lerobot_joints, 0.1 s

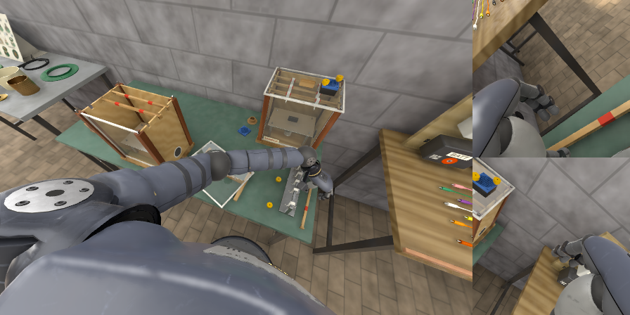R joints -7 125 28 102 111 -65 29, 497 -356 1274, 0 0 -100, 100 0 0, 96, tips 15 -12 123, 21 106 124, 4 106 125, -13 107 122, -28 104 102. L joints 49 -6 -73 59 70 -54 -43, 462 -196 776, 0 -2 -100, 7 100 -2, 43, tips 15 -18 125, 24 -75 126, 7 -76 126, -10 -40 66, -22 -39 59. Torso joints 719. Base. Head 21 56. Camera 116 25 1418, 52 20 -83, 36 -93 0
{"right_j1.pos": -6.9, "right_j2.pos": 124.7, "right_j3.pos": 27.8, "right_j4.pos": 102.4, "right_j5.pos": 111.2, "right_j6.pos": -65.3, "right_j7.pos": 28.6, "right_grip.pos": 100, "right_thumb_x.pos": 15.0, "right_thumb_y.pos": -12.1, "right_thumb_z.pos": 123.1, "right_index_x.pos": 21.1, "right_index_y.pos": 105.7, "right_index_z.pos": 124.2, "right_middle_x.pos": 4.0, "right_middle_y.pos": 106.3, "right_middle_z.pos": 125.3, "right_ring_x.pos": -12.5, "right_ring_y.pos": 106.7, "right_ring_z.pos": 121.6, "right_little_x.pos": -28.1, "right_little_y.pos": 104.4, "right_little_z.pos": 102.2, "left_j1.pos": 49.1, "left_j2.pos": -6.1, "left_j3.pos": -72.6, "left_j4.pos": 58.6, "left_j5.pos": 69.7, "left_j6.pos": -54.5, "left_j7.pos": -42.9, "left_grip.pos": 44, "left_thumb_x.pos": 15.0, "left_thumb_y.pos": -17.9, "left_thumb_z.pos": 124.6, "left_index_x.pos": 23.6, "left_index_y.pos": -75.3, "left_index_z.pos": 125.6, "left_middle_x.pos": 6.6, "left_middle_y.pos": -75.6, "left_middle_z.pos": 125.6, "left_ring_x.pos": -10.1, "left_ring_y.pos": -39.8, "left_ring_z.pos": 66.3, "left_little_x.pos": -21.7, "left_little_y.pos": -38.7, "left_little_z.pos": 59.5, "t1.pos": 719.2, "forward.pos": 0.0, "left.pos": 0.0, "turn_left.pos": 0.0, "pan.pos": 20.9, "tilt.pos": 56.4}

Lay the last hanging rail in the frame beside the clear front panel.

{"right_j1.pos": -6.9, "right_j2.pos": 124.7, "right_j3.pos": 27.8, "right_j4.pos": 102.3, "right_j5.pos": 111.2, "right_j6.pos": -65.3, "right_j7.pos": 28.6, "right_grip.pos": 100, "right_thumb_x.pos": 14.9, "right_thumb_y.pos": -12.0, "right_thumb_z.pos": 123.1, "right_index_x.pos": 21.1, "right_index_y.pos": 105.6, "right_index_z.pos": 124.3, "right_middle_x.pos": 3.9, "right_middle_y.pos": 106.3, "right_middle_z.pos": 125.3, "right_ring_x.pos": -12.6, "right_ring_y.pos": 106.7, "right_ring_z.pos": 121.6, "right_little_x.pos": -28.2, "right_little_y.pos": 104.3, "right_little_z.pos": 102.2, "left_j1.pos": 49.2, "left_j2.pos": -6.1, "left_j3.pos": -72.8, "left_j4.pos": 58.4, "left_j5.pos": 70.0, "left_j6.pos": -54.5, "left_j7.pos": -43.1, "left_grip.pos": 44, "left_thumb_x.pos": 15.1, "left_thumb_y.pos": -17.9, "left_thumb_z.pos": 124.6, "left_index_x.pos": 23.6, "left_index_y.pos": -75.1, "left_index_z.pos": 125.5, "left_middle_x.pos": 6.6, "left_middle_y.pos": -76.0, "left_middle_z.pos": 125.5, "left_ring_x.pos": -10.2, "left_ring_y.pos": -40.3, "left_ring_z.pos": 65.9, "left_little_x.pos": -21.0, "left_little_y.pos": -39.4, "left_little_z.pos": 58.9, "t1.pos": 719.1, "forward.pos": 0.0, "left.pos": 0.0, "turn_left.pos": 0.0, "pan.pos": 20.8, "tilt.pos": 56.4}
